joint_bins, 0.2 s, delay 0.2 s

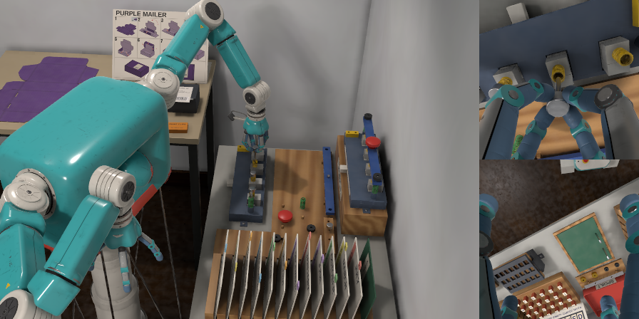R joints 68 64 -27 136 -65 115 -128, 282 -248 401, 0 0 -100, 79 62 0, 126, tips 0 -73 123, 72 0 123, 0 72 123, -72 0 123. L joints 66 116 -115 118 89 -40 -27, 207 568 131, 1 -1 -100, -79 61 -1, 14, tips 0 13 122, 15 0 122, 0 -14 122, -13 0 123. Torso joints 554. Base. Camera 896 -935 1388, -35 70 -62, 89 45 1

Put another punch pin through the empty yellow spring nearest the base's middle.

128 128 128 128 128 128 128 255 128 128 128 128 128 128 128 128 128 128 128 128 125 123 126 125 126 134 131 0 128 128 128 128 128 128 129 128 128 128 128 128 128 128 128 128
